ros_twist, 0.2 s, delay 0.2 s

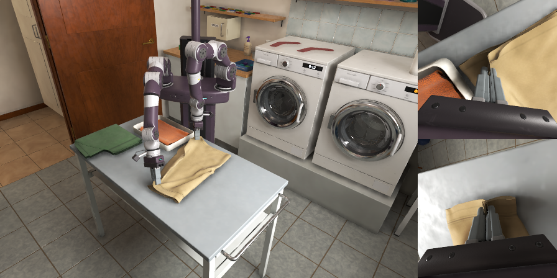R 669 -82 848, 42 18 -89, -46 -81 -37, 6. L 269 51 856, -1 0 -100, 94 34 -1, 3. Base. Camera 1646 251 1727, -84 -8 -54, -11 99 2

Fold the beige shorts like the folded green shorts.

right_twist: {linear: {x: -0.001, y: -0.001, z: 0.038}, angular: {x: 0.00, y: 0.00, z: 0.00}}
right_gripper: {position: 0.004}
left_twist: {linear: {x: -0.016, y: -0.015, z: 0.048}, angular: {x: 0.00, y: 0.00, z: 0.00}}
left_gripper: {position: 0.001}
cmd_vel: {linear: {x: 0.000, y: 0.000}, angular: {z: 0.00}}
